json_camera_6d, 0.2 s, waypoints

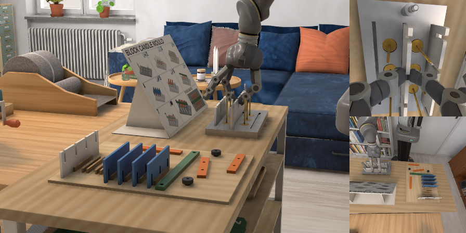R 200 -60 1724, -13 94 31, -95 -20 23, 0, tips 0 -13 175, 30 94 177, 0 9 177, -30 95 176. Camera 1264, -1 -97 -26
{"arm": {"position": [0.200, -0.060, 1.724], "rotation": [-0.280, 0.264, -0.923, -0.952, -0.203, 0.230], "gripper": 0.000, "thumb": [0.000, -0.013, 0.175], "index": [0.030, 0.094, 0.177], "middle": [0.000, 0.009, 0.177], "ring": [-0.030, 0.095, 0.176]}}

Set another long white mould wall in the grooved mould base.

{"arm": {"position": [0.200, -0.059, 1.724], "rotation": [-0.280, 0.266, -0.922, -0.952, -0.205, 0.229], "gripper": 0.000, "thumb": [0.000, 0.007, 0.164], "index": [0.030, 0.094, 0.177], "middle": [0.000, -0.022, 0.159], "ring": [-0.030, 0.095, 0.176]}}
